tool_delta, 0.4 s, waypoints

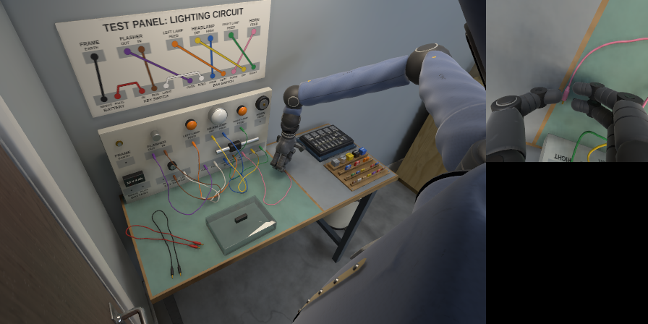R 211 884 941, 0 100 0, -62 0 -78, 14, tips 0 -19 158, 15 18 160, -15 18 160. Base. Camera 912, 2 68 74, 100 -3 0

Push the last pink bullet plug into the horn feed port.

R502499502501499500501t500500500i500500500m500501500 B500500500
